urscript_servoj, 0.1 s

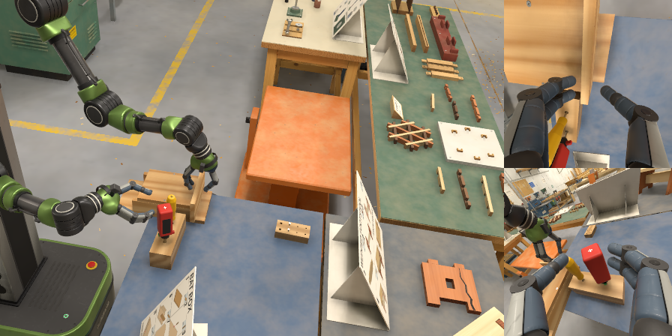R joints 22 -11 113 86 -86 35, 539 -184 1034, 87 40 -29, 33 -91 -27, 57, tips 0 -38 145, 12 37 146, -12 37 146. L joints -19 28 77 -11 -74 -161, 643 47 924, -14 1 -99, 99 1 -14, 36, tips 0 27 145, 12 -26 146, -12 -26 147. Torso joints 677. Base. Camera 911 -1235 2108, -6 77 -64, 98 15 9
servoj([0.3853, -0.1925, 1.9785, 1.5055, -1.4923, 0.6164]) # right
rq_move(139) # right
set_thumb([0.000, -0.038, 0.145]) # right
set_index([0.012, 0.037, 0.146]) # right
set_middle([-0.012, 0.037, 0.146]) # right
servoj([-0.3264, 0.4903, 1.3360, -0.1912, -1.2985, -2.8138]) # left
rq_move(183) # left
set_thumb([0.000, 0.027, 0.145]) # left
set_index([0.012, -0.026, 0.146]) # left
set_middle([-0.012, -0.026, 0.147]) # left
set_torso([0.677])
set_base([0.000, 0.000, 0.0000])

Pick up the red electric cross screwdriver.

servoj([0.4450, -0.1855, 1.8250, 1.4685, -1.6293, 0.2774]) # right
servoj([-0.3265, 0.4908, 1.3351, -0.1914, -1.2984, -2.8138]) # left
set_index([0.012, -0.025, 0.146]) # left
set_middle([-0.012, -0.025, 0.147]) # left
